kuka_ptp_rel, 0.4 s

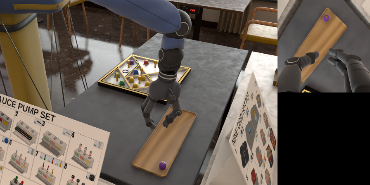R joints 97 69 -124 91 -67 1 -80, 638 -679 99, -8 -4 -100, -98 -19 9, 27, tips 0 -26 177, 15 24 178, -15 24 178. Torso joints 831. Base. Camera 590 -1496 737, -3 85 -53, 100 5 2

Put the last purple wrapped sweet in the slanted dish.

PTP_REL {A1 -0.18, A2 1.17, A3 -0.21, A4 -7.14, A5 1.70, A6 1.81, A7 -35.23}
GRIP(27.2)
SET_torso({t1 -1.2})
